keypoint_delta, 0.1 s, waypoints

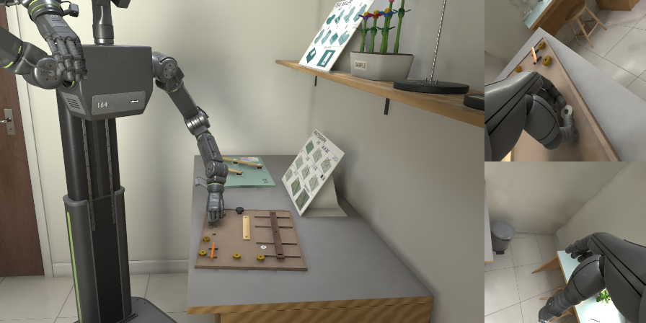R -357 75 816, 0 100 0, 75 0 -67, 81, tips 13 -10 103, 18 89 104, 3 90 105, -11 90 102, -24 88 86. L -96 652 1282, 0 100 -1, 0 1 100, 7, tips 15 -25 90, 15 -52 91, 6 -37 61, -8 -34 54, -18 -33 49. Base. Camera 657, 1 30 95, 100 -3 0

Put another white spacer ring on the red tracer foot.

R501500500499500500499500500 L500493500500501496500501505t500498499i500503499m500500497r500500498l500500499 B500500500
